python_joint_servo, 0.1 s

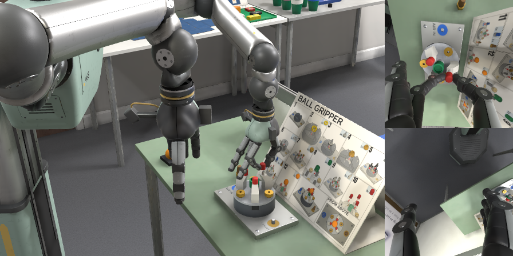R joints 151 62 -130 138 -82 28 69, 361 -305 395, 0 0 -100, 0 100 0, 126, tips 0 -75 145, 23 74 147, 0 74 147, -23 74 147. L joints 90 23 -110 88 -70 -1 3, 546 118 148, 1 0 -100, 88 47 1, 10, tips 0 15 145, 23 -87 141, 0 -13 146, -23 -87 141. Torso joints 813. Base. Camera 440 -1092 897, -6 88 -46, 100 5 -4
right.servo_j([2.628, 1.079, -2.270, 2.415, -1.426, 0.495, 1.204])
right.gripper.move(0.126)
right.move_thumb(0.000, -0.075, 0.145)
right.move_index(0.023, 0.074, 0.147)
right.move_middle(0.000, 0.074, 0.147)
right.move_ring(-0.023, 0.074, 0.147)
left.servo_j([1.563, 0.408, -1.911, 1.544, -1.223, -0.010, 0.061])
left.gripper.move(0.010)
left.move_thumb(0.000, 0.015, 0.145)
left.move_index(0.023, -0.087, 0.141)
left.move_middle(0.000, -0.013, 0.146)
left.move_ring(-0.023, -0.087, 0.141)
torso.move(0.813)
base.move(0.000, 0.000, 0.000)

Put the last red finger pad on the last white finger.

left.servo_j([1.555, 0.405, -1.912, 1.539, -1.215, -0.015, 0.058])
left.gripper.move(0.000)
left.move_thumb(0.000, 0.005, 0.141)
left.move_middle(0.000, 0.002, 0.140)
